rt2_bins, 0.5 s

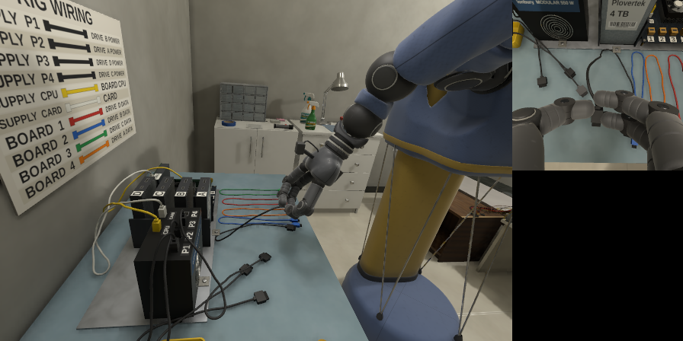R 320 -776 922, 2 -52 -85, -100 0 -2, 3, tips 0 -16 158, 15 4 159, -15 15 160. Base. Camera 787 -901 1231, -91 9 -41, 7 100 7

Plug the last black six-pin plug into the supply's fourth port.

0 150 86 155 55 134 134 255 128 128 128 128 128 128 128 128 128 128 128 128
